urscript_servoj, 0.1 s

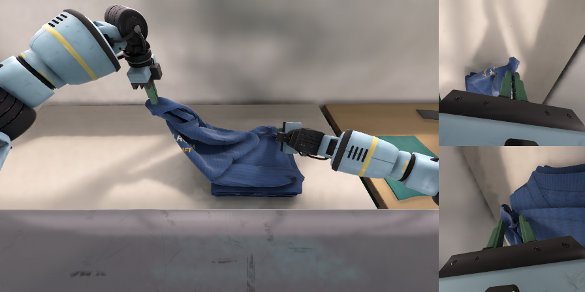R joints 67 49 -85 99 -159 47 166, 569 -251 897, 73 9 -68, -68 5 -73, 31. L joints 96 30 -78 72 -95 99 -48, 558 213 1086, 0 -1 -100, 100 1 0, 4. Torso joints 514. Base. Head 0 52. Camera 93 0 1431, 62 0 -79, 0 -100 0
servoj([1.1714, 0.8546, -1.4918, 1.7208, -2.7792, 0.8218, 2.9057]) # right
rq_move(183) # right
servoj([1.6672, 0.5236, -1.3569, 1.2566, -1.6630, 1.7290, -0.8432]) # left
rq_move(245) # left
set_torso([0.514])
set_base([0.000, 0.000, 0.0000])
set_head([-0.0005, 0.9076])

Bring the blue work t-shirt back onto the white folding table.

servoj([1.1609, 0.8295, -1.4588, 1.6716, -2.7546, 0.8082, 2.8605]) # right
servoj([1.6664, 0.5237, -1.3572, 1.2571, -1.6633, 1.7289, -0.8422]) # left
rq_move(246) # left
